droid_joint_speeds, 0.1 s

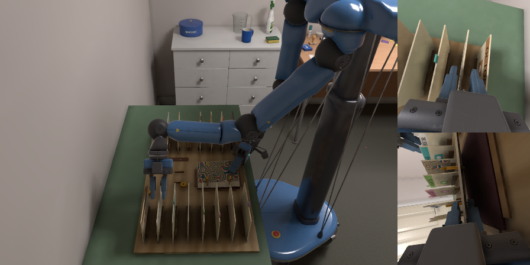R joints -57 -5 87 -3 -7 83, 372 229 48, 53 81 -26, 0 -31 -95, 15. L joints 8 38 63 -40 -93 77, 649 434 145, 1 65 -76, 100 -1 1, 26. Torso joints 688. Base. Camera 525 1143 973, -1 -79 -62, -100 2 0

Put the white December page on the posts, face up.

[0.00, -0.15, 0.16, 1.28, 0.00, -1.31, 0.84, -0.15, -0.07, -0.34, -0.01, 0.22, 0.38, 0.73, 0.000, 0.000, 0.000, 0.00]
